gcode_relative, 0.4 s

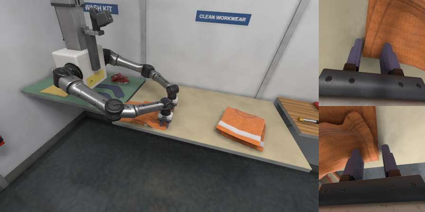R 655 -108 829, 0 0 -100, 100 -1 0, 36. L 658 102 828, 0 0 -100, -100 1 0, 36. Base. Camera 789 -926 1555, -18 80 -57, 97 25 5

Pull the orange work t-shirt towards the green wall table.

T1 G91 G1 X-3.7 Y-2.7 Z-13.5 A0.5 B-0.1 C0.5 S36.5
T2 G91 G1 X0.1 Y2.7 Z-13.4
